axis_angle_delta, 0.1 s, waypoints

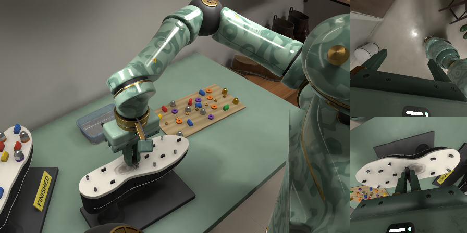R 483 -47 186, 7 -4 -100, 65 76 1, 11. L 202 580 300, 0 0 -100, 0 -100 0, 110. Base. Camera 273 466 787, 16 -74 -66, -97 -23 2

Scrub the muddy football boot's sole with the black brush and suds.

right position: -0.3 -0.6 -0.1; rotation: -0.75 0.55 -0.36 0.2; gripper: 0.0
left position: 0.0 0.0 0.0
base: 0.0 0.0 0.0
